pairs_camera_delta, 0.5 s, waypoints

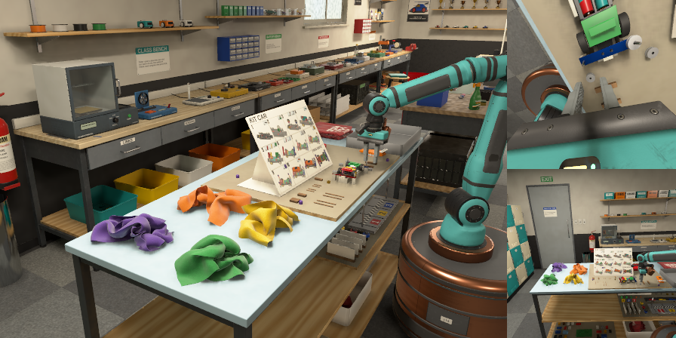R 475 -41 1777, 0 94 33, -77 -21 60, 31. Base. Camera 618, 0 -94 -33

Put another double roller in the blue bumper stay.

position x=+3 y=+33 z=+12 rotation rx=+0.2 ry=+2.0 rz=+0.8
